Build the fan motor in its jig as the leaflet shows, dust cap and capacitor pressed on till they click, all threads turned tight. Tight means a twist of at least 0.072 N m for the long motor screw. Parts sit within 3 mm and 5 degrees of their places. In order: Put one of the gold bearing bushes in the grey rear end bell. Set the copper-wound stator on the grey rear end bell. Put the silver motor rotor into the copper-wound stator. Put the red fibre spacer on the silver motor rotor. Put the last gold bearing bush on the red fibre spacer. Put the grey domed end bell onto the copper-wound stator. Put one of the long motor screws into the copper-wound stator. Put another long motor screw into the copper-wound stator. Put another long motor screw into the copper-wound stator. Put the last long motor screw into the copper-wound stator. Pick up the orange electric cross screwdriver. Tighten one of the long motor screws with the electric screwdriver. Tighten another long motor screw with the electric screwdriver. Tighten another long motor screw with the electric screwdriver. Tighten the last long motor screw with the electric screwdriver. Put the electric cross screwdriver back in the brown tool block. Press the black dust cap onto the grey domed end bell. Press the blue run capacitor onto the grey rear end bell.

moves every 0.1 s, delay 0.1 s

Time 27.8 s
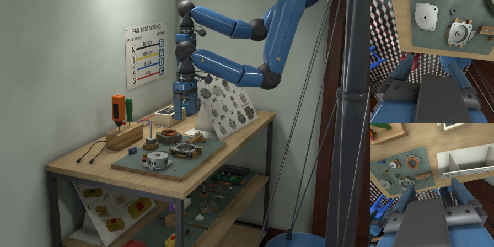C517 R506597789500600500549500587094e582560794 L505627691500600500549500587094e580592702

hold
R500497500501500503500
R499492501504500507500
R498488502506500510500
R497486502508500514500 L501499500
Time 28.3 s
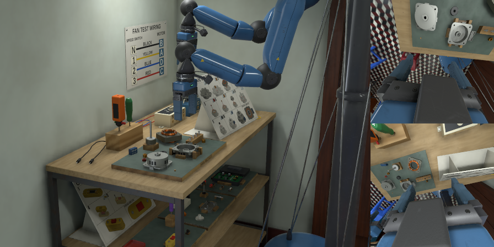C517 R505595790493600504549500587094e584562793 L505628691500600500549500587094e580592702

R498485503509500516500
R499485504509500516500
R504485510509500515500
R512484518509500515500
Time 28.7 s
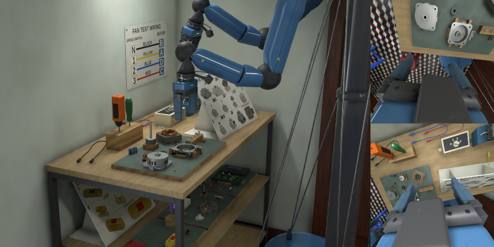C517 R504588791470594517549500587094e591569791 L505627690500600500549500587094e580592702

R522486526508500514500
R530491534507500512500
R535494538507501511500
R537494539506501511500
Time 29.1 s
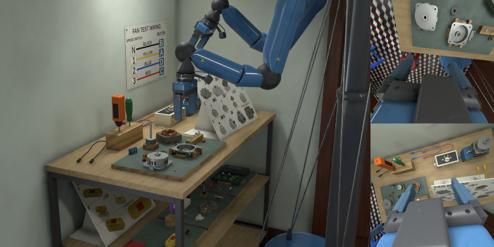C517 R515583804451583527549500587094e605580793 L505627691500600500549500587094e580592702

R537494539506500511500
R536494539507500510500
R536494538507500510500
R536493538506500511500
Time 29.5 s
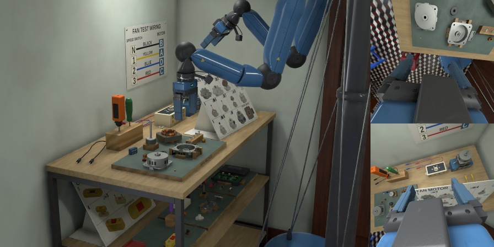C517 R532580821438571535549500587094e625590799 L505627691500600500549500587094e580592702

R536493538506501511500
R536493538507501511500
R537493538507500511500
R537493537506500511500
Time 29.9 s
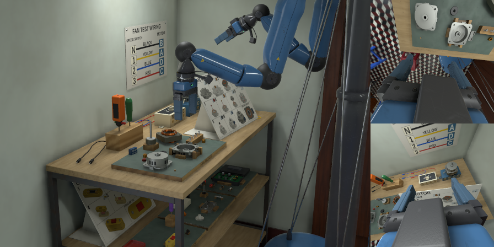C517 R548577838428556541549500587094e648594800 L505627691500600500549500587094e580592702

R531493531506501509500
R523495523505501507500
R513498514503501504500
R505499506501501502500
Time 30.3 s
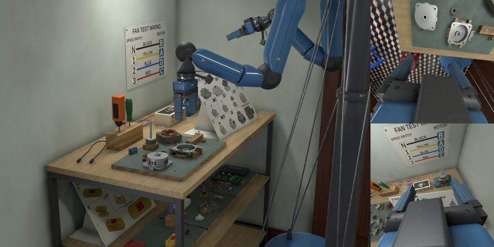C517 R561574850421543545549500587094e664594793 L505627691500600500549500587094e580592702

hold
hold
hold
B499502498
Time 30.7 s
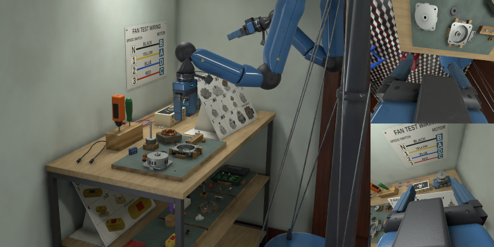C517 R561574851421542545550500587094e665594792 L505627691500600500549500587094e580592702

B497506492
B494512484
B491518477
B488524470
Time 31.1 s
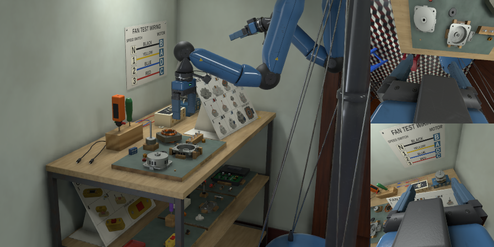C517 R565575851423542548553500585094e667594788 L503627692500600500552500585094e579592701

B486529464
B485534458
B483537454
B482539451
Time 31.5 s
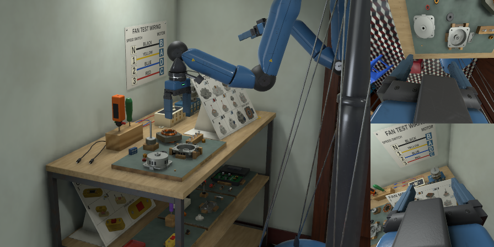C517 R577574843429542557563500578094e670594772 L497627693500600500562500578094e574592694

B482541448
B481542447
B481542447
B482541448
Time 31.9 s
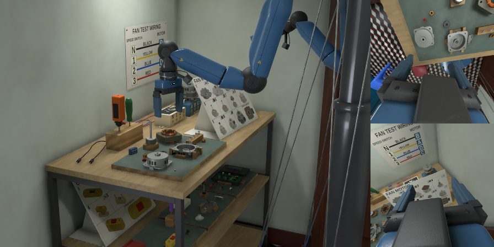C517 R591574833439542567574500567094e672594748 L488627698500600500574500567094e565592686

B483539451
B483536455
B485532459
B487528465
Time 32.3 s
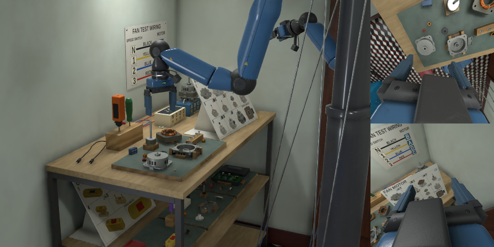C517 R603574821450542576583500555094e670594724 L481627703500600500583500556094e555592680

B489523472
B492517478
B495511485
hold
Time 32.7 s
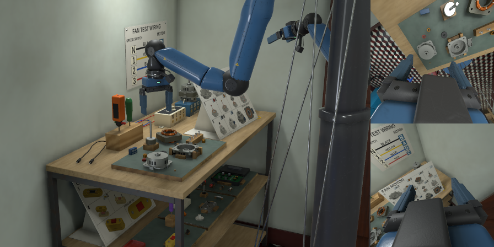C517 R608574814456542580588500548094e667594710 L477627706500600500587500549094e548592677

hold
hold
hold
hold
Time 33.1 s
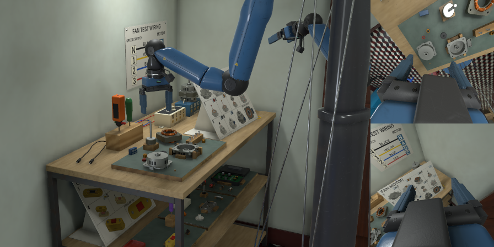C517 R609574814457542580588500548094e667594709 L477627707500600500588500548094e547592677

hold
hold
hold
hold
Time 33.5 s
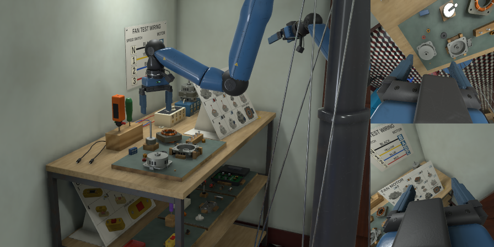C517 R609574814457542580588500548094e667594709 L477627706500600500588500548094e547592677

hold
R501501500 L500501500
R500507500e500507500 L500507500e500507500
R499514499e500515501 L500514499e500515500
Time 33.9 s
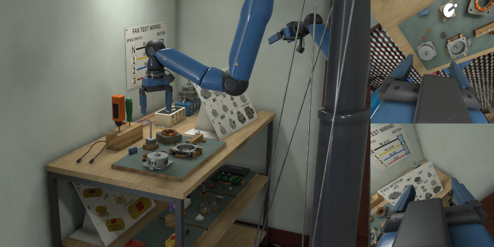C517 R609575814457542580588500548094e667594709 L477628707500600500588500548094e547592677

R500516499e499519501 L500516500e500518500
R500513500e499515501 L500513500e500514500
Re500507501 Le500507500
L500501500
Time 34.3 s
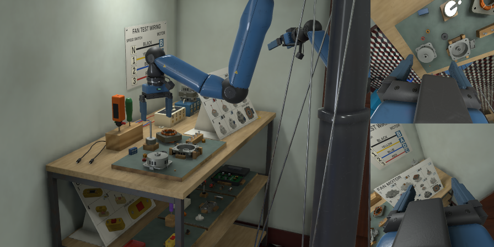C517 R609581814457542580588500548094e667600709 L477634706500600500588500548094e548599677

hold
hold
hold
L508507508500498500460
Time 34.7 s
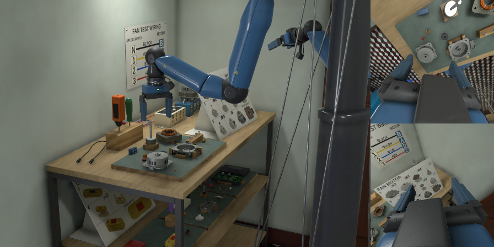C517 R609581814457542580588500548094e667601709 L477634706500600500588500548094e547599677

L516514517500497500460
L523520524500496500460
L528524529500494500460
L529526531500494500460
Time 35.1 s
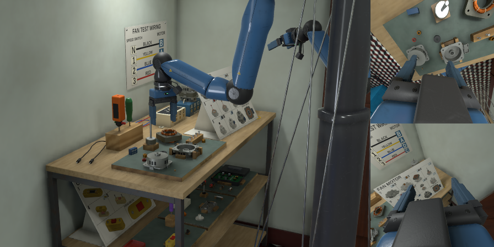C517 R609581814457542580588500548094e667601709 L485641715500600500585500553070e552600676

R500500500 L529527531501494500467
L529526531501494500500
L530526532500494500500
L531523533501494500500
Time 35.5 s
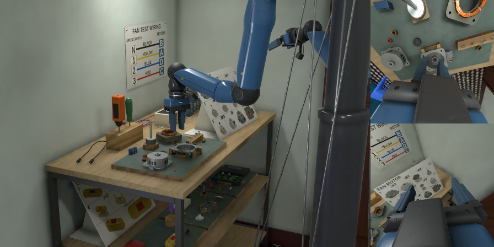C517 R609581814457542580588500548094e667601709 L498653729500600499579501561030e557601676

L532518534501494500500
L533511536501494500500
L533506537501494499500
L533505536500494499500
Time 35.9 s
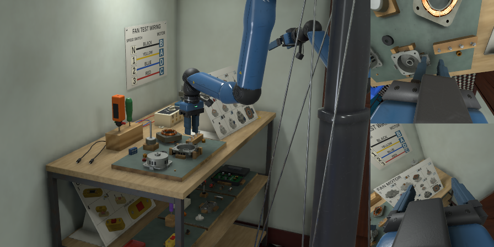C517 R609581814457542580588500548094e667601709 L513661744500600500573501568030e559601678

L531507534500494500500
L524510527501495500500
L515512516501496499500
L507508508
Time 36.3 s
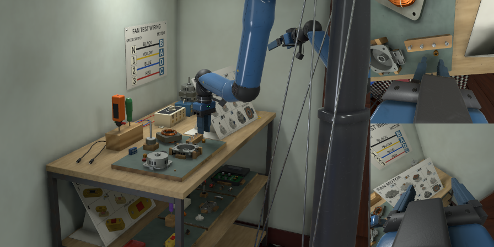C517 R609581814457542580588500548094e667601709 L525665757500600499568501574030e559600684

hold
hold
hold
hold
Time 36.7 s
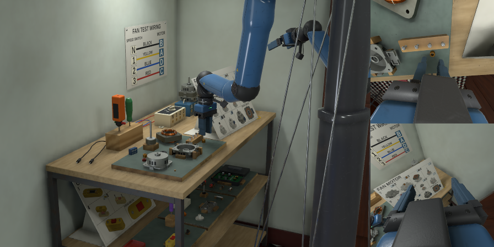C517 R609581814457542580588500548094e667601709 L526666758500600500567500574030e558600686

L499510500
L499520500
L499519500
L500513500
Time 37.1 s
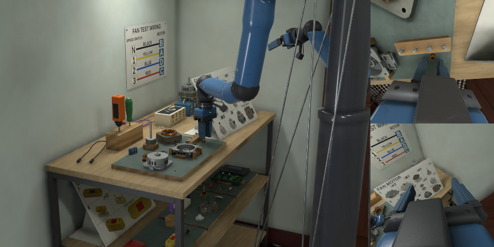C517 R609581814457542580588500548094e667601709 L526672758501600500567500574030e558600686

L500506500
L500501500
hold
L500500500500500500470
hold
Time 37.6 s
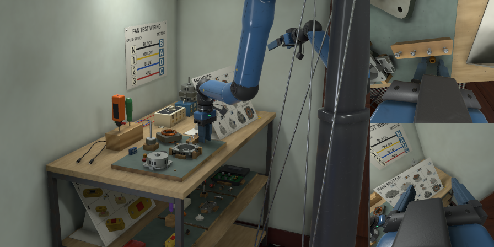C517 R609581814457542580588500548094e667601709 L526674758500600500567500574030e558599687

hold
hold
hold
hold
hold
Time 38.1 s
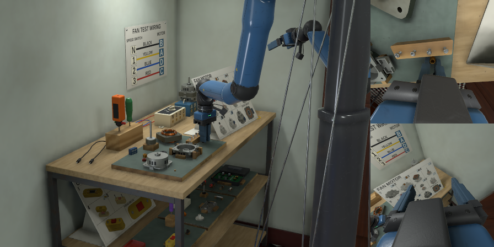C517 R609581814457542580588500548094e667601709 L526674758500600500567500574015e558599687

hold
L500489499
L499477497
L494471488
L489471477
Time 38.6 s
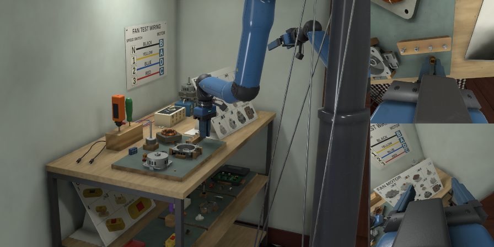C517 R609581814457542580588500548094e667601709 L525667757500600500567500574015e558600686

L484480467
L480492460
L479498458
L479499458
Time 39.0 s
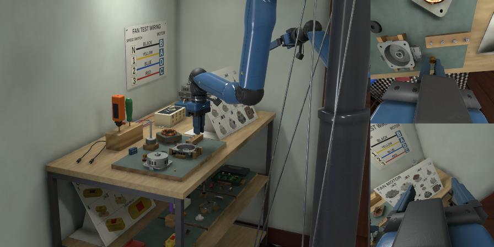C517 R609581814456542580588500548094e667601709 L517660742501600500567499574015e561601677

L480500459
L481500462
L485500470
L490500479
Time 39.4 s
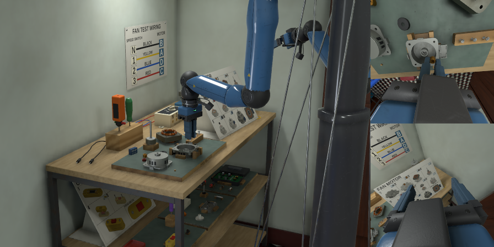C517 R609581814457542580588500548094e667601709 L509660725501600500567499574015e565602669

L494500489
L498500497500500501500
hold
hold
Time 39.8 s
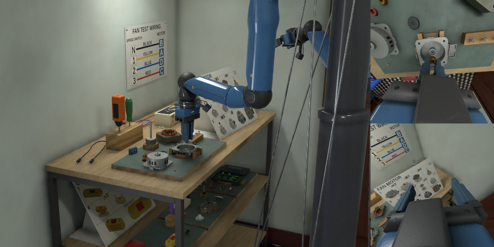C517 R609581814457542580588500548094e667601709 L507660721500600500567500574015e567602668

L500499500
hold
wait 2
L499511500
L499520500
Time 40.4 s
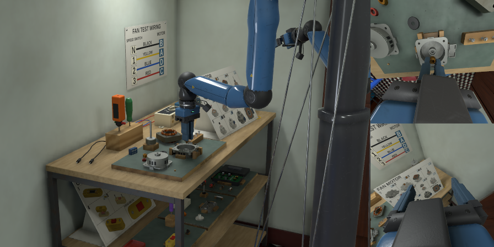C517 R609581814457542580588500548094e667601709 L507660721500600500567500574015e567602668

L499518500
L500512500500500500500
L500508500
L500507500
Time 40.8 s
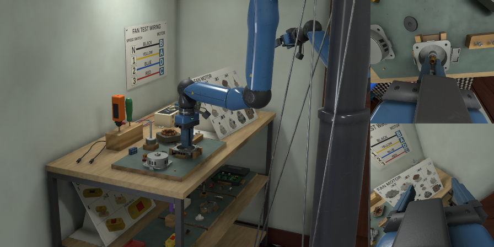C517 R609581814457542580588500548094e667601709 L506668721500600500567500574015e566602668

L500507500
L500506500
L500503500
hold
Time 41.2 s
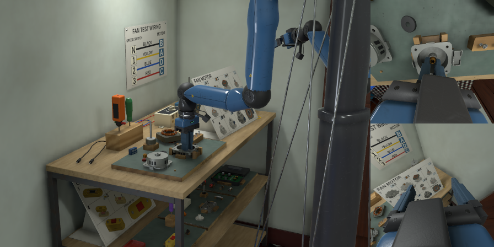C517 R609581814457542580588500548094e667601709 L506671721500600500567500574015e566602669

hold
L501500500500500500511
hold
hold
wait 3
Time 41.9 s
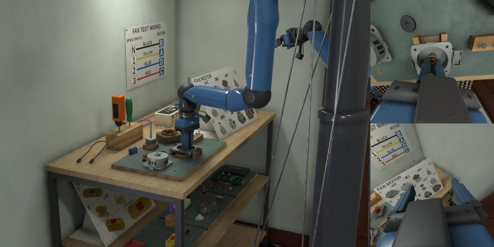C517 R609581814457542580588500548094e667601709 L507671721500600500567500574015e566602669

hold
hold
L499495500
L499485500
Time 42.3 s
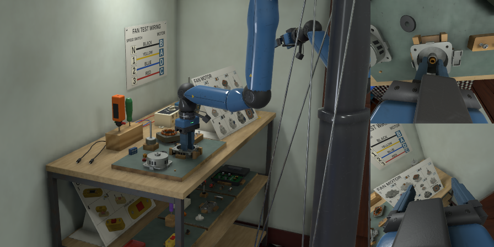C517 R609581814457542580588500548094e667601709 L507671721500600500567500574026e566602669

L496480509500502500540
L490481524500506500540
L483487537500508500540
L480494544500507499540
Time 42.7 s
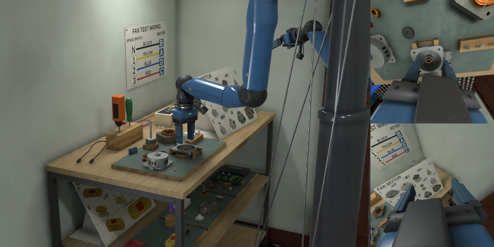C517 R609581814457542580588500548094e667601709 L503663728500600500571500570061e563601672

L479499546500507499500
L479500546500507500500
L480499545500507501500
L481498544501507501500
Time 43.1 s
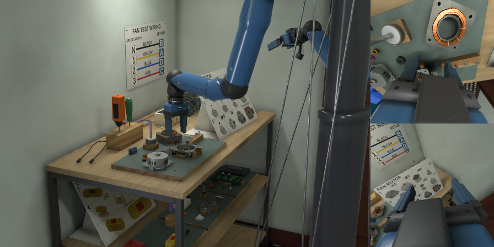C517 R609581814457542580588500548094e667601709 L494662749500600499578500562066e549598687

L483498538501506500500
L487499528500505500500
L492500517500503500500
L497499507
